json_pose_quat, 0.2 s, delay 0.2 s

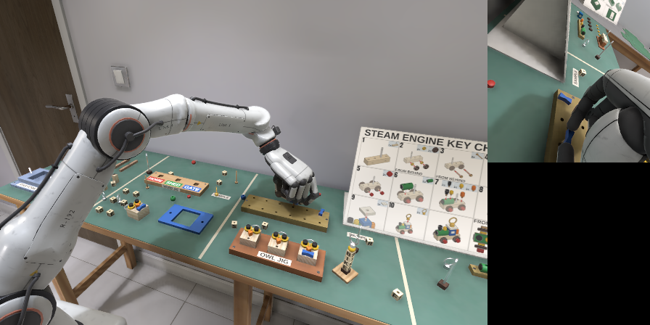R 582 -469 37, -3 -7 -100, -38 -92 7, 10, tips 24 44 155, 25 87 156, 9 63 89, -14 60 80, -31 59 72. Camera -124 -455 530, 87 19 -45, 23 -97 2
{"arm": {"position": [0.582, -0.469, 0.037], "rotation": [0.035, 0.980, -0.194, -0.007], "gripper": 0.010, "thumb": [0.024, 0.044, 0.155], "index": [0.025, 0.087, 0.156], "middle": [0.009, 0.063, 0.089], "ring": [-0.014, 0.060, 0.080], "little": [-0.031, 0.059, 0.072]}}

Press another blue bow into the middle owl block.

{"arm": {"position": [0.545, -0.464, 0.071], "rotation": [0.036, 0.986, -0.163, -0.002], "gripper": 0.000, "thumb": [0.025, 0.051, 0.151], "index": [0.026, 0.080, 0.153], "ring": [-0.014, 0.062, 0.079]}}
